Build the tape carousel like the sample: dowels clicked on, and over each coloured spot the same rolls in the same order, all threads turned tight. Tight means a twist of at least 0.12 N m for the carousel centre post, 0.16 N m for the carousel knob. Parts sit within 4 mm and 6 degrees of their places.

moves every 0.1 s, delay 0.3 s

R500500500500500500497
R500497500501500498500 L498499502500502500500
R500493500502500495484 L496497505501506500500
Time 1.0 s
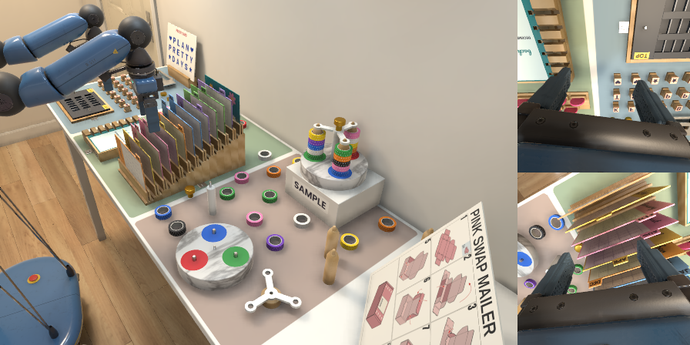C536 R428628484500600500458500591094e358594453 L365645583500600500458500591094e296604546

R499483500504500491500 L493495508501511499500
R499471500506500488474 L490493512501515499500
R499463500507500485500 L487492514502517499500
R499459499507500484492 L487492515502518499500
R500462500506500487500 L488492515502519499500
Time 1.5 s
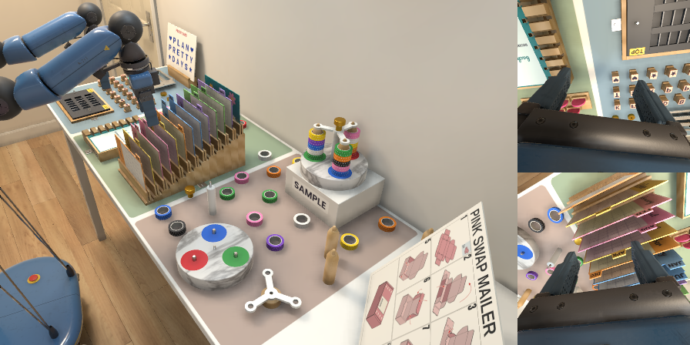C536 R428621484513599506458500591064e354597451 L362643586501600501473499596094e295605547

R500471500504500490500 L488492515502519499500
R501483500502500494500 L488492515502518499500
R501493500 L489493515502518499500
L489493514502517499500
L490493512502516500500
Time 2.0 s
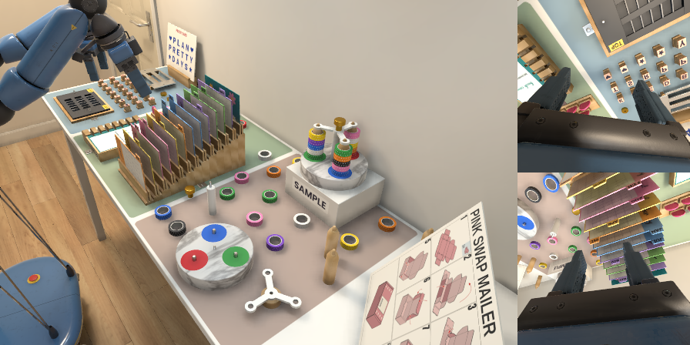C536 R427604483534593515458501591056e351600450 L355638595504600504508496600094e291605549

L492494509502512500500
L495497506501507500500
L497499503500504500500
hold
hold
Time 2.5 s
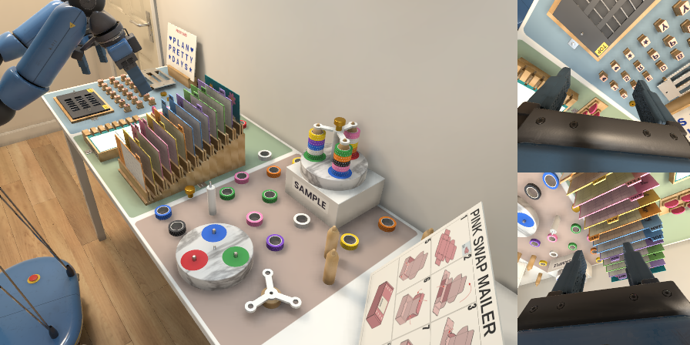C536 R427603484534593515458501591056e351599450 L351635601506600505533493594094e289606550

hold
B501498501
L500499499 B503493504
B505486508
B508479512
L502499498501500500500 B511473516
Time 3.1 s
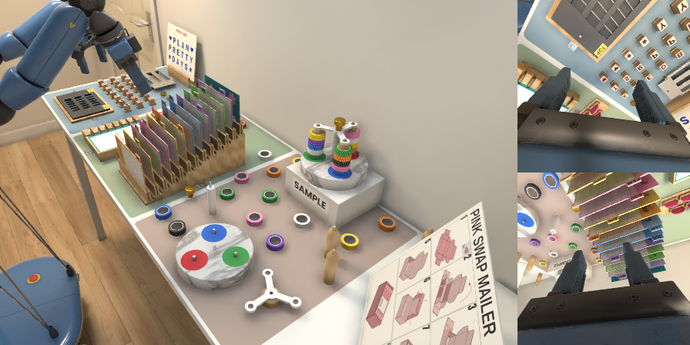C536 R428603484534593515458501591056e352599449 L350635601507600505534493594094e290606550

B514467520
B517461523
B519456526
B521452529
B522448531
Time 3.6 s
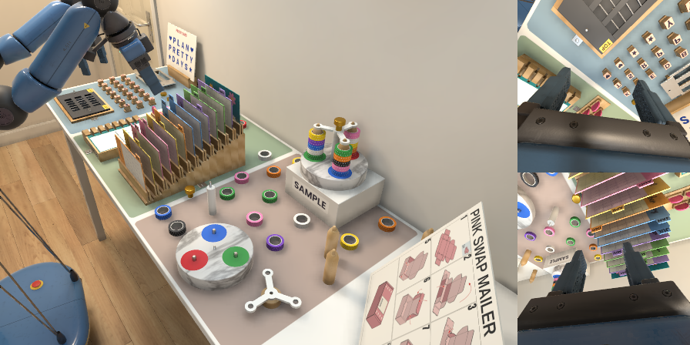C536 R438603483533593517453501588056e366599443 L354635595507600506529492595094e297606539

L501500499 B524444533
B526440536
B527438537
B527437538
B528436538
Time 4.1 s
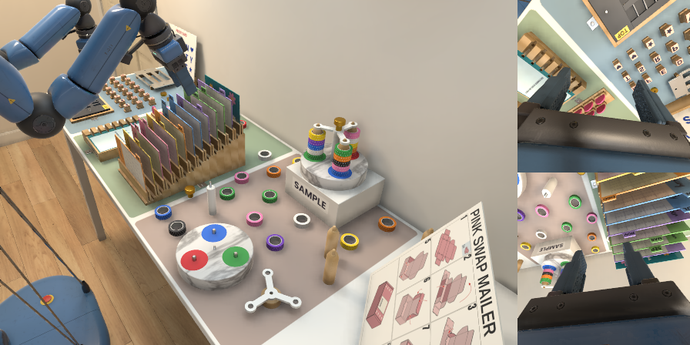C536 R459603483531593521443501582056e394599435 L362635584506600507517492598094e313606521

B529436539
B528436539
B527437538
B527438537
B526441535
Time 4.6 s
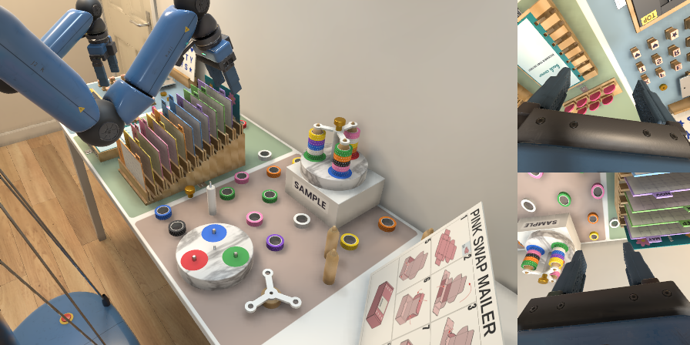C536 R486603486528593525431501572056e428599429 L375635572505600508502492600094e336606502

B524444533
B522448531
B521452529
B518457526
B516462523
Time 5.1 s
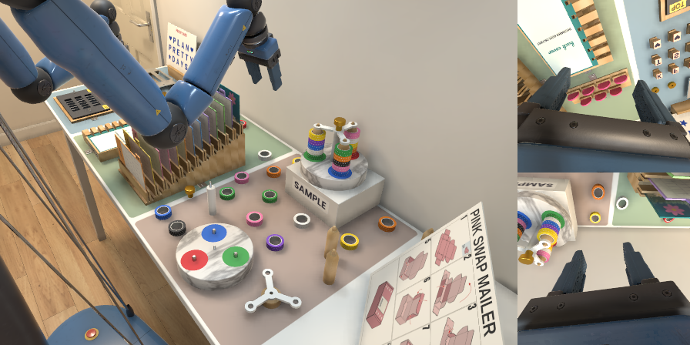C536 R510603492524593529422501562056e459599428 L388635563503600508489492599094e358606489

B513468519
B511473516
B508480512
B505487508
B502494504
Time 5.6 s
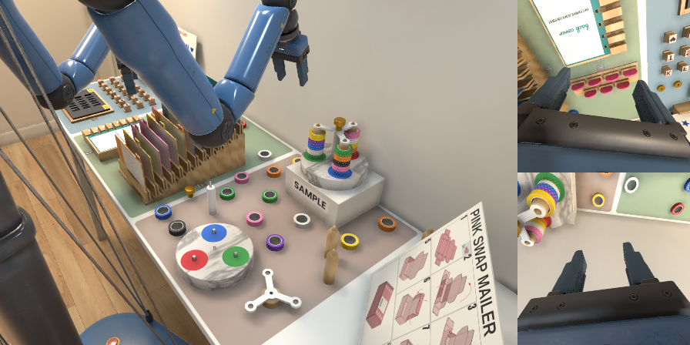C536 R525604499521593531417501555056e478599430 L397635558502600509480492598094e373606482

hold
hold
hold
hold
hold
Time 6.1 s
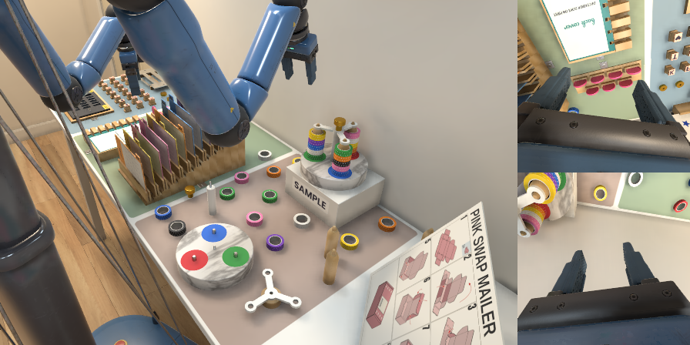C536 R528603500520593531415501553056e482599430 L399635557502600509478492597094e375606481

R502501497
R502505487500502500500
R503510475501504500500
R504515463500506501500
R505518455499507502500
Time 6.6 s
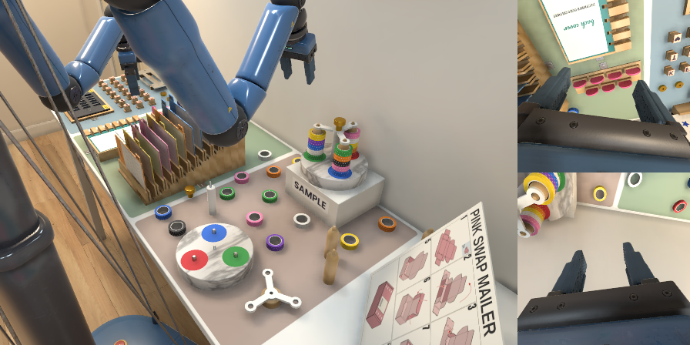C536 R528604499521593531416501554056e481600429 L399635557502600509478492597094e375606480

R506520451499507503500
R507521451498507503500
R507521452497508503500
R506521452497508503500
R505520452496507503500
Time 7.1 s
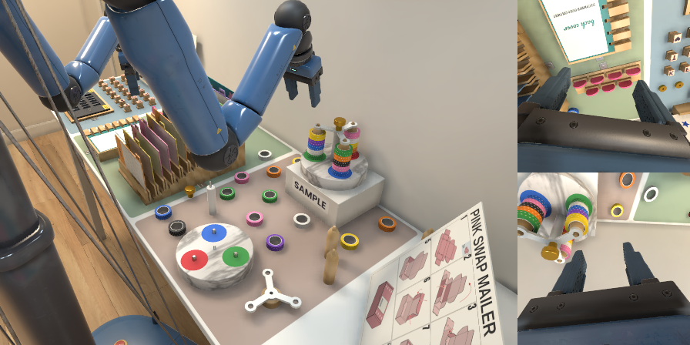C536 R530613477521594528423498563056e475608412 L399635557503600509478492597094e375606481

R506520452496507503500
R506520452496508504500
R506520451495508504500
R506520452495508504500
R506520452495508505500
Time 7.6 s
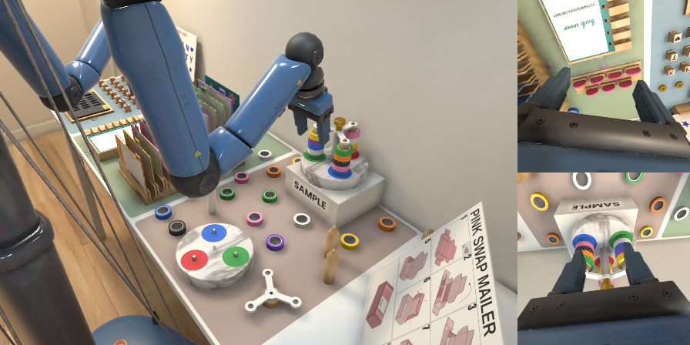C536 R534625450518596520433498574056e467611399 L399635557503600509478492597094e375606481

R506520452495507505500
R506520452495507505500
R506520452495509506500
R506520452495510506500
R506520455495509506500
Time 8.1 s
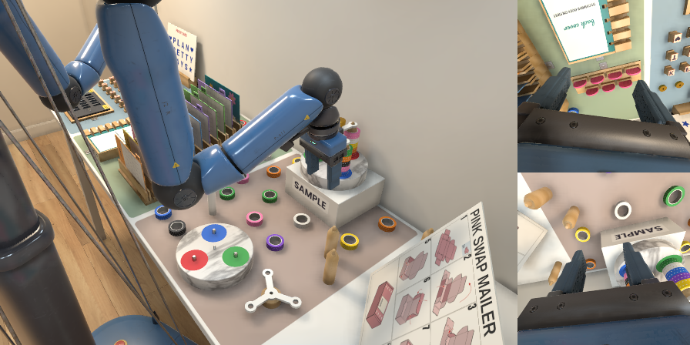C536 R537636423511599509444499583056e462612394 L399635557502600509478492597094e375606480

R506520460495507506500
R505521468497504504500
R504520476
R502512487
hold
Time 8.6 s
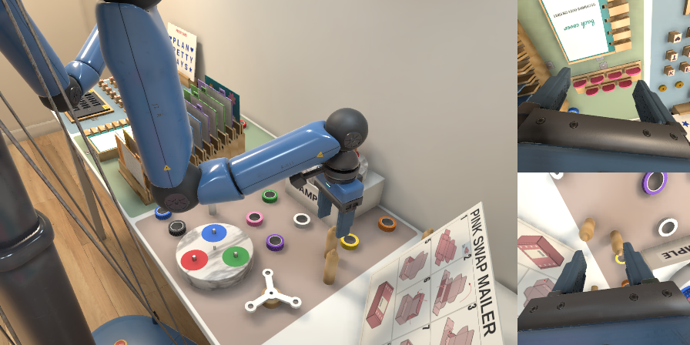C536 R540647399501600501458499591056e463611392 L399635557502600509478492597094e375606480

hold
hold
R500500500
hold
R500507500500500500493
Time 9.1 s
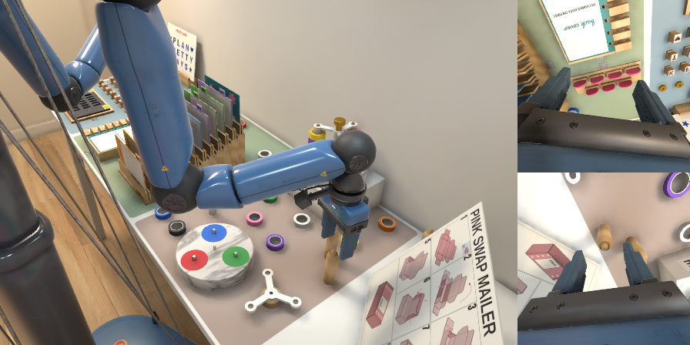C536 R541652394500600500458500591056e463611392 L399635557502600509478492597094e375606480

R499518500
R498527500500500500486
R498531500
R499526500500500500497
R500515500
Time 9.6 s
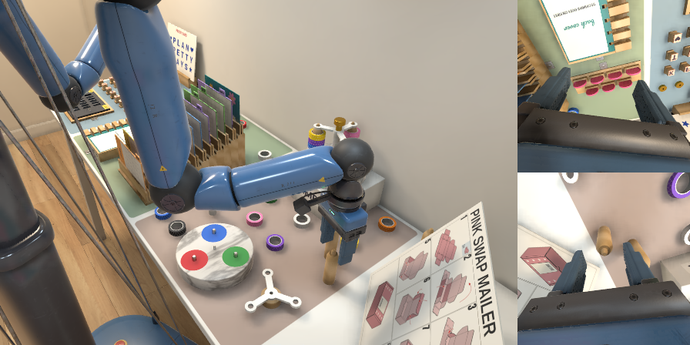C536 R540659394500600500458500591042e461612392 L399635557502600509478492597094e375606480

R500506500
hold
hold
R500499500500500500475
R500500500
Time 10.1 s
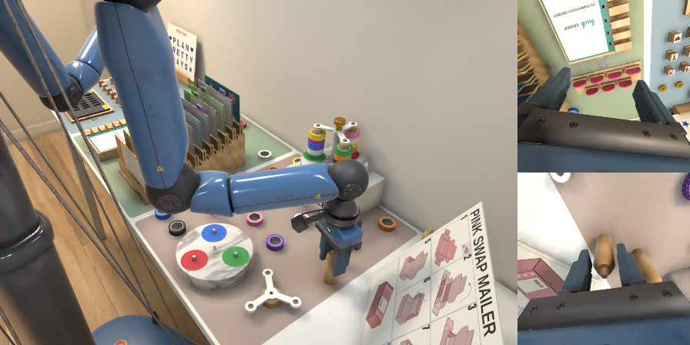C536 R540667394500600500458500591039e460612392 L399635557502600509478492597094e375606480

hold
hold
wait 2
R493492509
R486484520
R478484531
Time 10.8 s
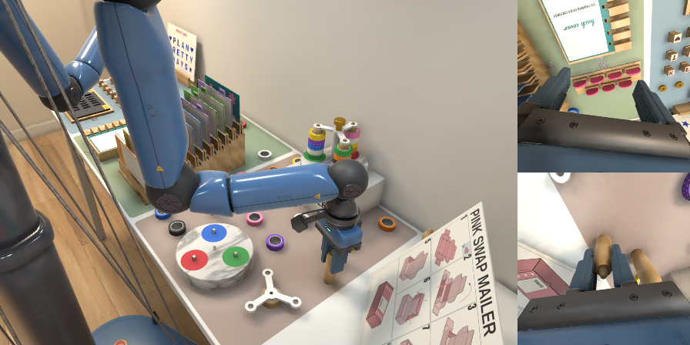C536 R540667394500600500458500591026e460612392 L399635557502600509478492597094e375606480

R472488539
R469491542
R467491541
R463491535
R458491529
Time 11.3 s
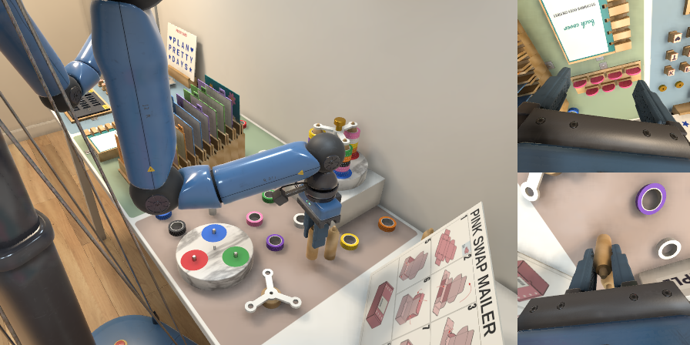C536 R528660412500600499458501591026e451612391 L399635557502600509478492597094e375606480

R453491521
R450491513
R449491504
R448491498
R448493494
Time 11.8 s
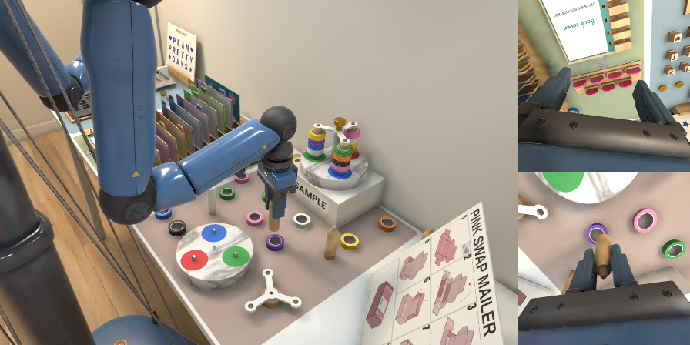C536 R504655426500600500458500591026e440609380 L399635557502600509478492597094e375606481

R450495492
R459501493
R471507495
R485507498
hold
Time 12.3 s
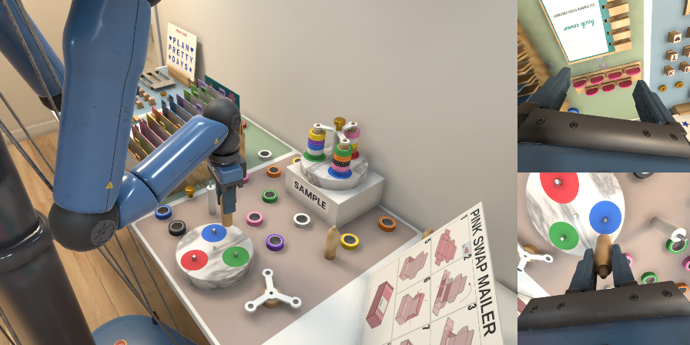C536 R477652424500600500458500591026e434602357 L399635557502600509478492597094e375606480

hold
hold
hold
hold
R499499500
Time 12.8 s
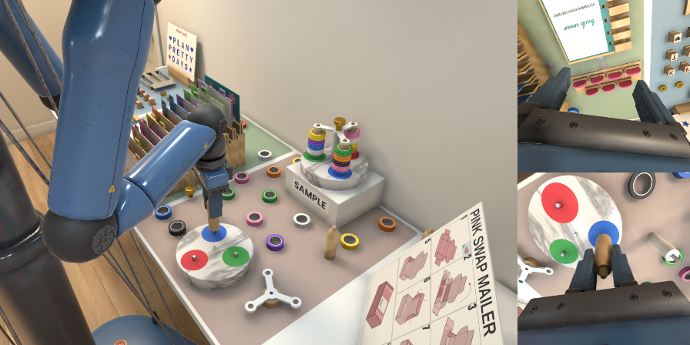C536 R474654423500600500458500591026e435600353 L399635557502600509478492597094e375606481

hold
R499500500
hold
hold
hold
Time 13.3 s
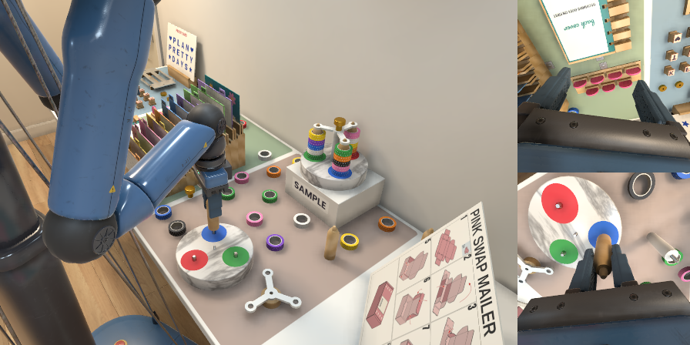C536 R473654423500600500458500591026e435600353 L399635557502600509478492597094e375606480

R500503499
R500508499
R500509500
R500509500
R500509500
R500511500
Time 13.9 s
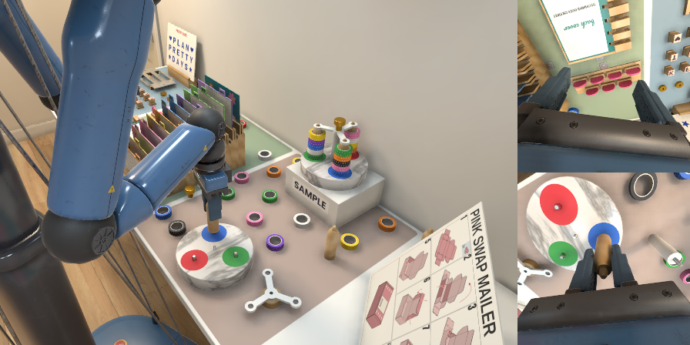C536 R473656423500600500458500591026e435600353 L399635557502600509478492597094e375606480

R500513500
R500514500
R500513500
hold
R500509499
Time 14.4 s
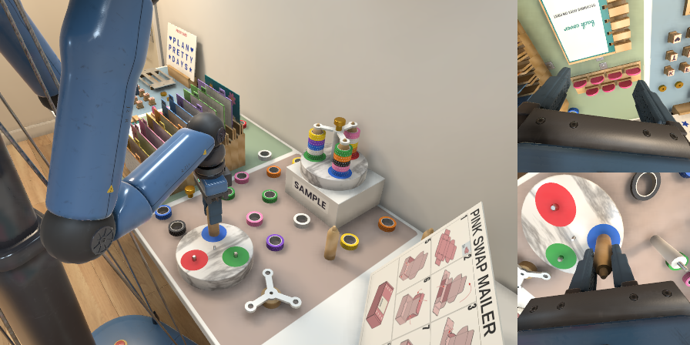C536 R473658423500600500458500591026e435600353 L398635556503600509478492597094e375606480

R499505499
R499501499
R499498499
hold
hold
hold
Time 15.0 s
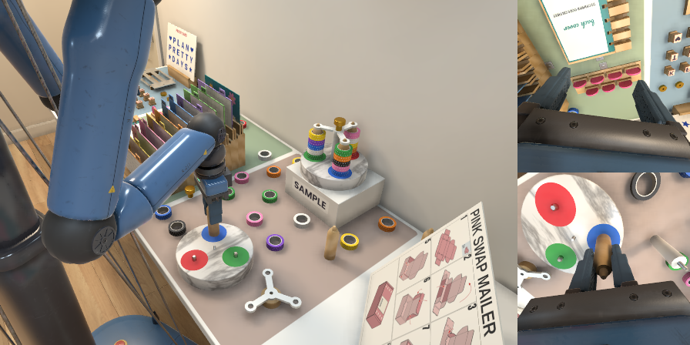C536 R473659423500600500458500591026e435600352 L399635557502600508478492597094e375606481

hold
R499499500499500500517
hold
R500499499500500501500
hold
R499500500
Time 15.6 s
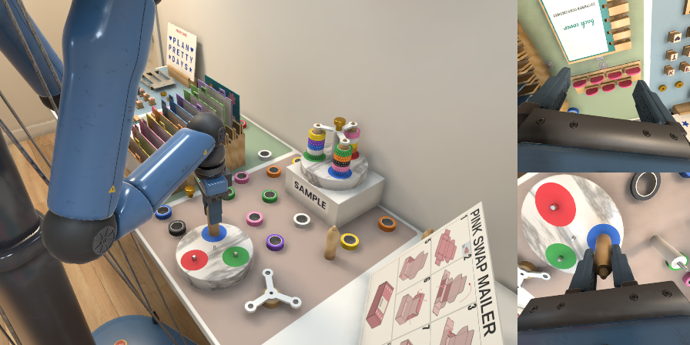C536 R473658423501600500458500591026e436600352 L399635557502600509478492597094e375606481

hold
hold
hold
hold
R502484500
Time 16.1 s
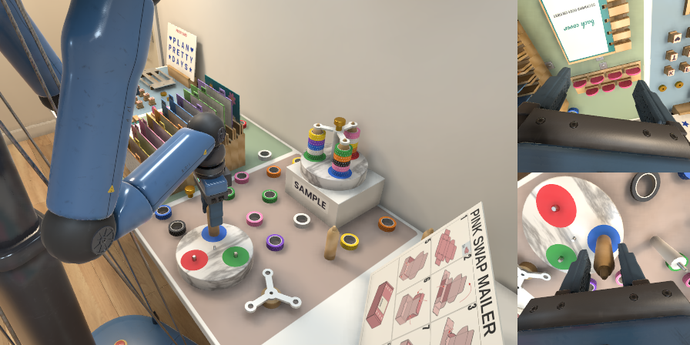C536 R473658423500600500458500591043e435600353 L399635557502600509478492597094e375606480

R506468501500501500500
R518466505500502500500
R532473509500504500503
R543485511499505500500
R549495512499506500500
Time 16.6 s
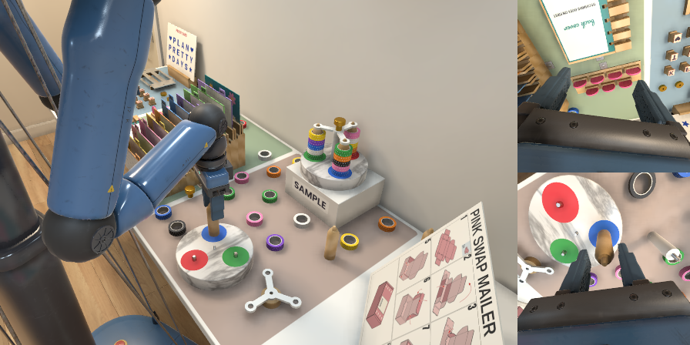C536 R475650423500600500459500591043e434602358 L399635557502600509478492597094e375606480

R551501513500506499500
R552502513501506498500
R551501511501506498500
R551501510501506498503
R551502508500506499500
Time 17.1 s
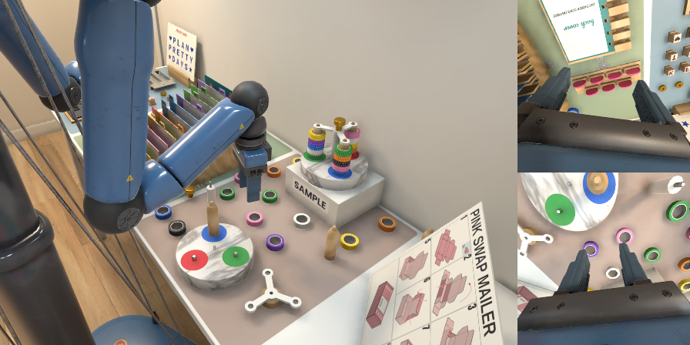C536 R500644430500600500469500595046e444610382 L399635557502600509478492597094e375606480

R551502506499506500500
R551501502499506501500
R551501498499506501500
R551501494499506500500
R550501491500506499503
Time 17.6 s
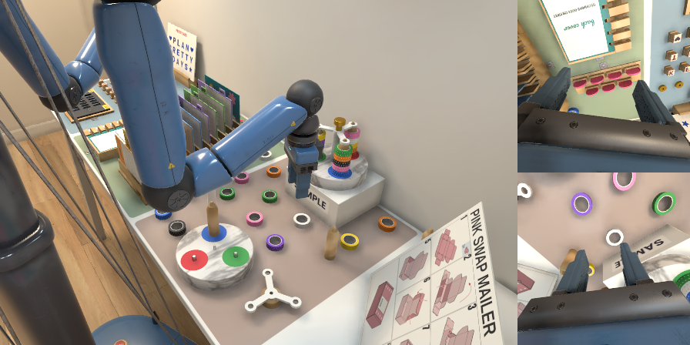C536 R529645434500600501480500598049e465611397 L399635557503600509478492597094e375606480

R549501487500506499500
R549502483500506499505
R548502481500506499500
R547501479500506500500
R547501478500506500500
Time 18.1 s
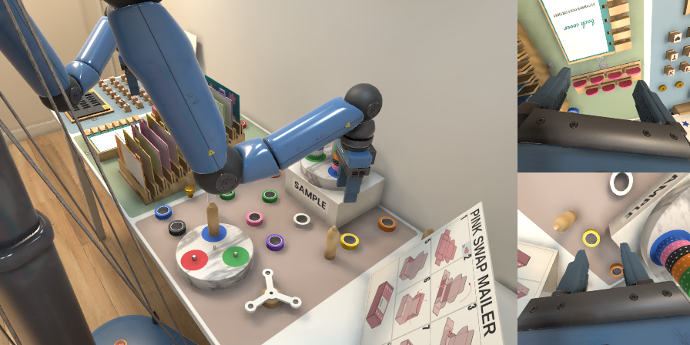C536 R557646429499600500492500600049e487606402 L399635557503600509478492597094e375606480

R546501478500506499500
R546502478500507499500
R544504479500508499503
R536508483
R525512488
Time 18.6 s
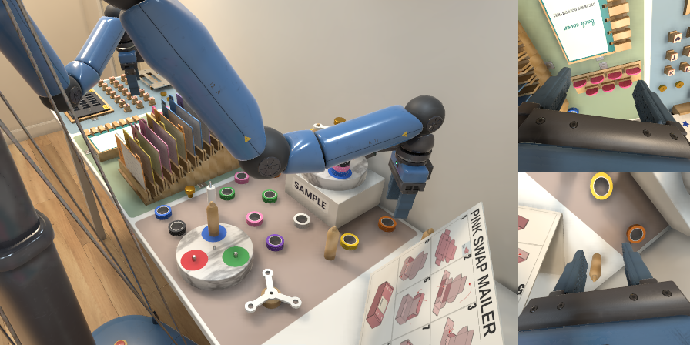C536 R583647417499600500503500600054e508595401 L399635557502600509478492597094e375606480

R513509494
hold
hold
hold
hold
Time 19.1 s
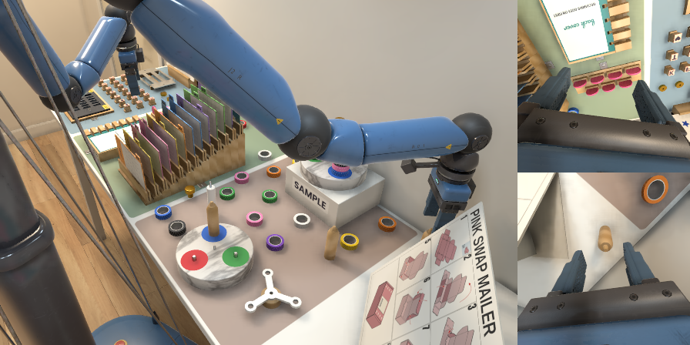C536 R598651410499600500509500600057e519587400 L399635557502600509478492597094e375606480

hold
hold
hold
hold
hold
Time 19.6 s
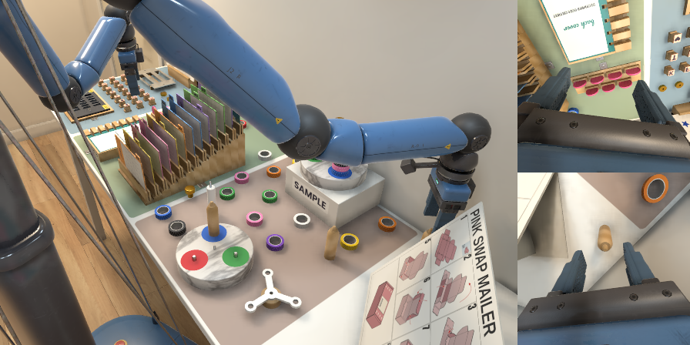C536 R598651410500600500509500600057e518587400 L399635557502600509478492597094e375606480

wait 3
R500513500500500500493
R500526501500500500485
R500532501
R500530501500500500482
R500520501
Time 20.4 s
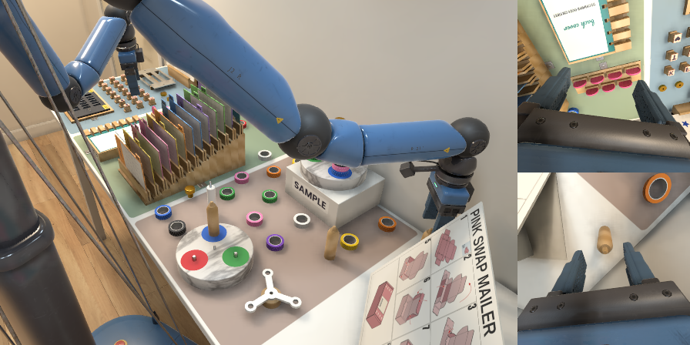C536 R597657410500600500509500600057e519586400 L399635557502600509478492597094e375606480

R500510500
hold
R500500500
R500500500500500500476
hold
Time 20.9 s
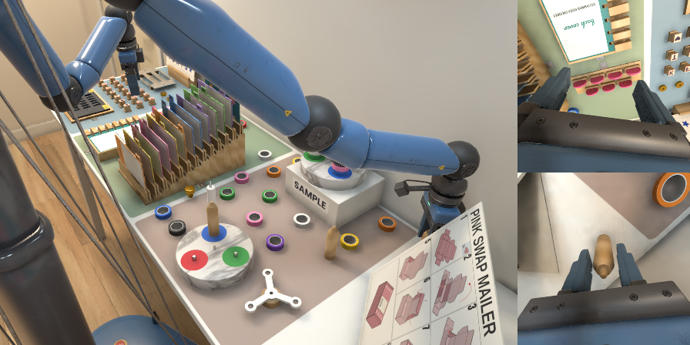C536 R598667410500600500509500600039e522583401 L399635557502600509478492597094e375606480

hold
hold
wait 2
R499483500
R496465500
R488456502
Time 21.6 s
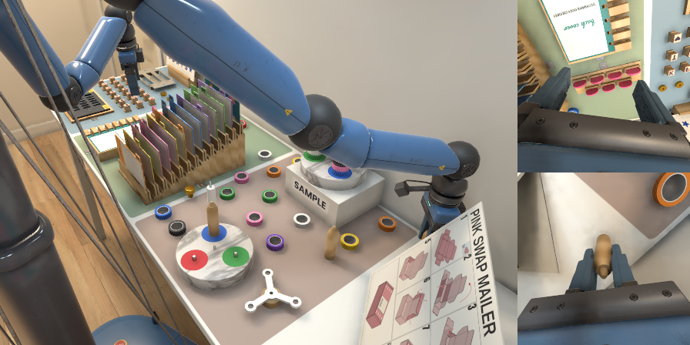C536 R598667411500600500509500600026e523583401 L399635557502600509478492597094e375606480

R478455504
R466462506500498500500
R456473507500497500500
R450485508500497501500
R447494509500497501500
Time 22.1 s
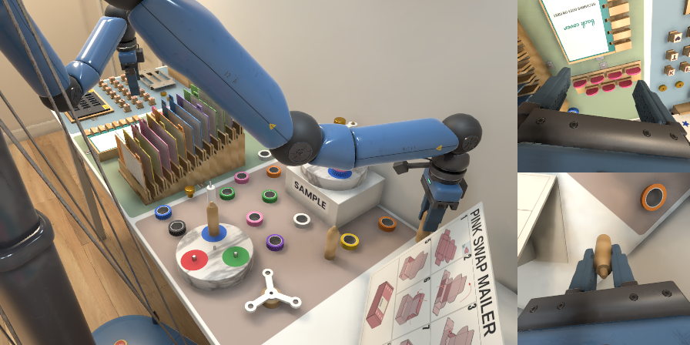C536 R591647412500600500509500600026e510594400 L399635557502600509478492597094e375606480

R446499509500497500500
R446501509500497500500
R446501509501497499500
R446500509501497497500
R446500509501497497500
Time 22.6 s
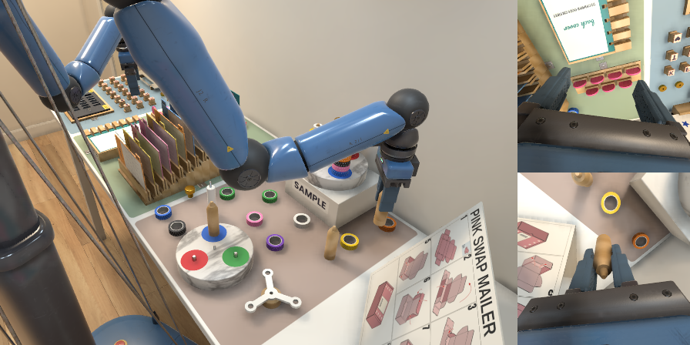C536 R563642416501600500503500600026e485607399 L399635557502600509478492597094e375606481

R446500508501497498500
R446500508501497500500
R446501509501497501500
R446501510501497501500
R446501510500497502500
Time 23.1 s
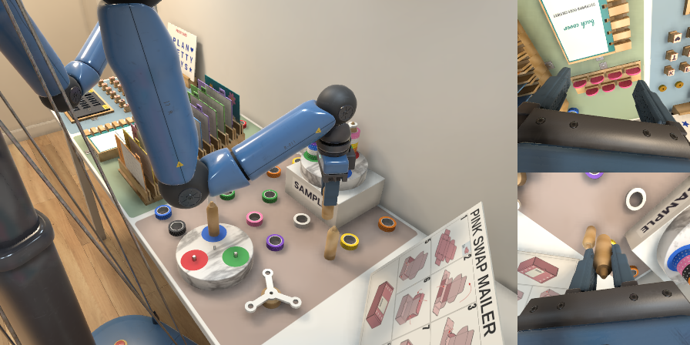C536 R533642421506600502497498600026e458612393 L399635557502600509478492597094e375606481

R447502510499497503500
R448503510499497504500
R457507508499497503500
R468511506499499503500
R482509504
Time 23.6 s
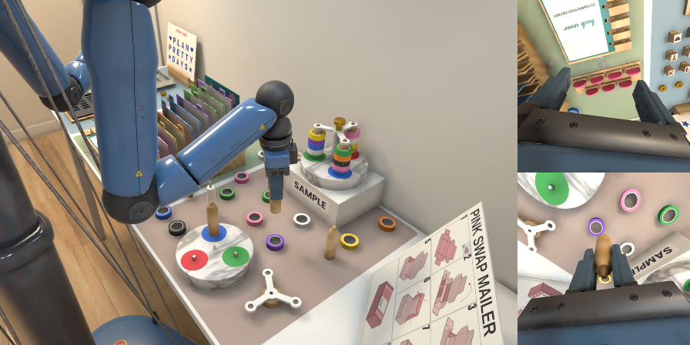C536 R504642427503600501491499600026e441609379 L399635557502600509478492597094e375606481

R494504502500500501500
hold
hold
hold
hold
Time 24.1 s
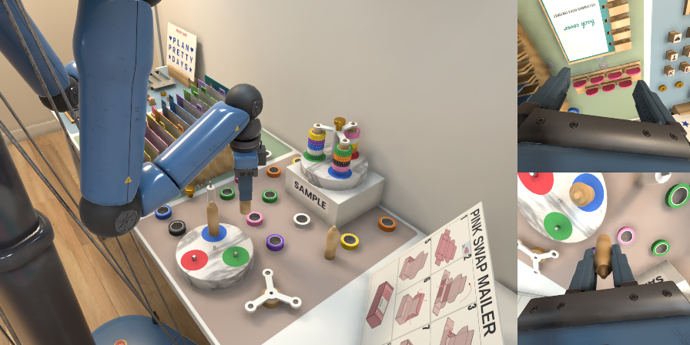C536 R492646429500600500490500599026e439608373 L399635557502600509478492597094e375606480

hold
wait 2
B498500496
B493501483
R500499499 B487503465
B482505451
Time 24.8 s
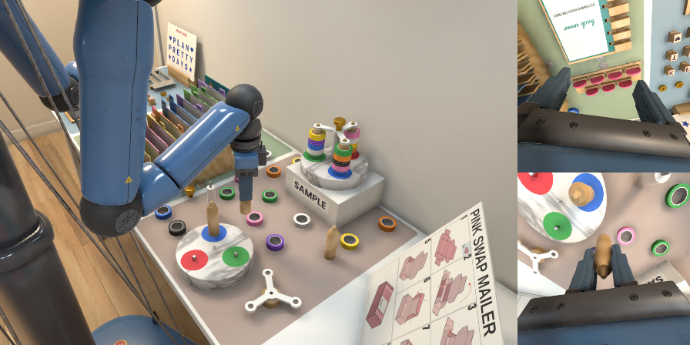C536 R492646429500600500490500600026e438608373 L399635557502600508478492597094e375606480

R499499497 B479505447
B481504454
B487503468
B495502486
hold
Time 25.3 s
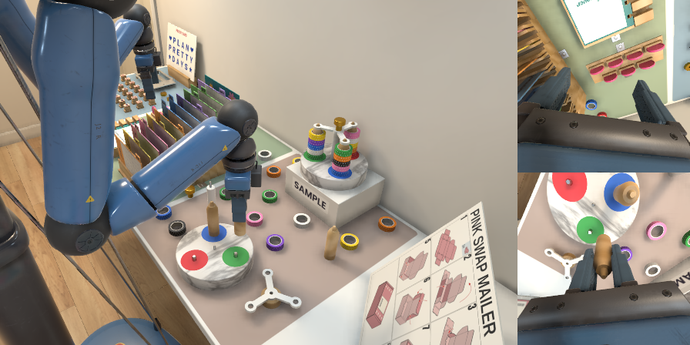C536 R488646406500600500507500600026e426608361 L417635548504600508495492600094e381606477

hold
hold
hold
hold
hold
